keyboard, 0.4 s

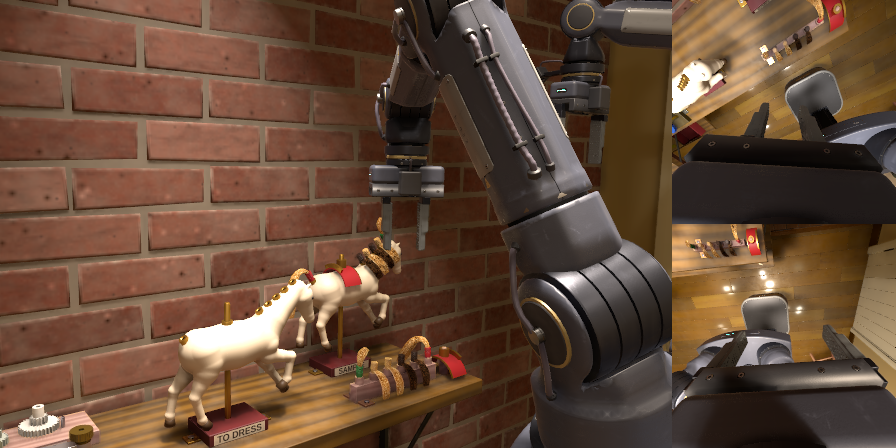R 411 -1 1012, 0 100 0, 79 0 61, 110. L 110 138 922, 0 100 0, 100 0 6, 42. Base. Camera 423, 0 12 99, 100 -2 0

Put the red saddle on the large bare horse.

R> d2 L> d43 f46 w75 e23
